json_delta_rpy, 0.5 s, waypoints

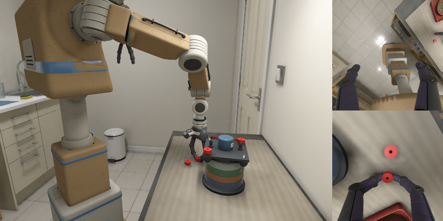R 401 -333 31, 0 1 -100, 11 99 1, 19, tips 0 -18 146, 0 17 146. L 327 117 444, 0 0 -100, 0 -100 0, 126, tips 0 75 146, 0 -74 147. Base. Camera -247 -875 467, 63 73 -25, 76 -65 -2

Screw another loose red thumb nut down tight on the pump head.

{"right": {"position": {"x": 0.0, "y": 0.5, "z": 15.3}, "rotation": {"roll": 0.1, "pitch": 0.1, "yaw": 10.1}, "grip": 0.03, "thumb": {"thumb_x": 0.0, "thumb_y": 11.7, "thumb_z": -4.2}, "index": {"index_x": 0.0, "index_y": -17.7, "index_z": -7.0}}, "left": {"position": {"x": 0.1, "y": 0.0, "z": 0.0}}}
